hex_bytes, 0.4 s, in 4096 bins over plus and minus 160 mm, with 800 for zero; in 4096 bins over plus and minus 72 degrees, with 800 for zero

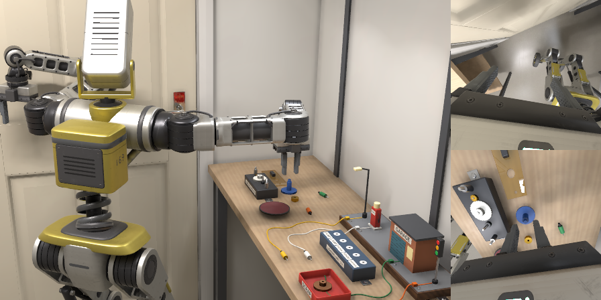R 218 769 1951, 0 100 0, 97 0 26, 30. L -643 601 1932, 0 100 0, 95 0 -32, 110. Base. Camera 846, 0 34 94, 100 -1 0

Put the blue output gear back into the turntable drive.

8017F29C3800800800B94800800800800800800000800800800
